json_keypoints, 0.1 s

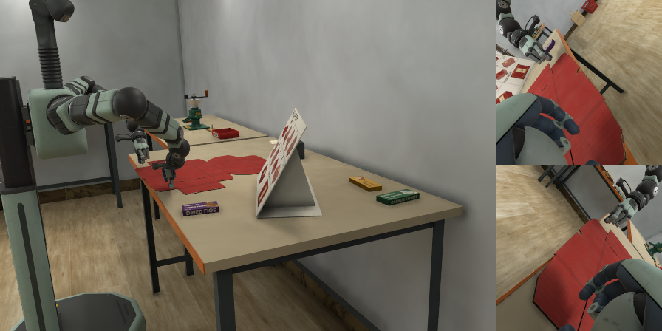R 375 -188 19, -1 18 -98, 0 98 18, 19, tips 13 18 90, 14 61 92, 5 37 62, -9 34 55. L 368 189 21, 0 -17 -99, -1 99 -17, 19, tips 13 -17 91, 14 -61 91, 5 -36 62, -8 -34 56. Base. Camera -33 -1718 470, 42 87 -25, 90 -44 -5
{"right": {"points": [376.8, -209.0, 137.2, 375.3, -206.8, 15.6, 375.1, -168.7, 22.5], "thumb": [13.3, 17.7, 90.2], "index": [13.9, 61.3, 91.6], "middle": [5.0, 36.8, 62.5], "ring": [-8.6, 33.6, 55.4]}, "left": {"points": [368.1, 209.5, 139.4, 368.1, 208.8, 17.8, 368.4, 169.9, 24.4], "thumb": [13.4, -16.8, 91.0], "index": [13.8, -61.3, 91.2], "middle": [5.2, -36.4, 62.5], "ring": [-8.5, -33.8, 55.6]}, "base": [0.0, 0.0, 0.000]}

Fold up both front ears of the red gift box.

{"right": {"points": [375.5, -208.8, 137.5, 374.1, -207.2, 15.9, 374.1, -168.6, 22.8], "thumb": [13.4, 17.6, 90.2], "index": [13.9, 61.5, 91.6], "middle": [4.9, 36.8, 62.0], "ring": [-8.6, 34.0, 55.3]}, "left": {"points": [367.1, 210.0, 138.3, 367.6, 209.2, 16.6, 367.5, 169.7, 23.5], "thumb": [14.1, -15.9, 90.3], "index": [13.8, -61.5, 91.3], "middle": [5.2, -36.4, 62.6]}}
